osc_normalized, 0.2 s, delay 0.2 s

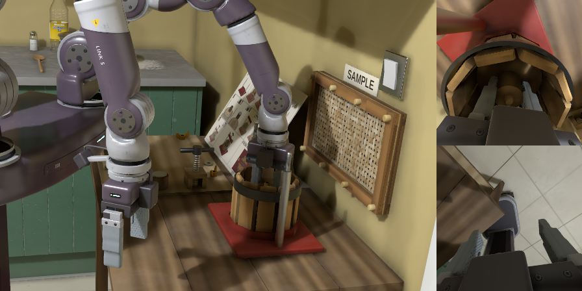R 312 -159 142, 0 0 -100, 0 -100 0, 94. L 471 260 93, -1 1 -100, -99 17 1, 39. Base. Camera 653 -962 624, -23 92 -33, 96 26 7

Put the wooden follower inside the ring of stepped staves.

[0.000, 0.000, 0.000, 0.000, 0.000, 0.000, -1.00, -0.001, 0.003, -0.017, 0.000, 0.000, 0.000, 1.00, 0.000, 0.000, 0.000]
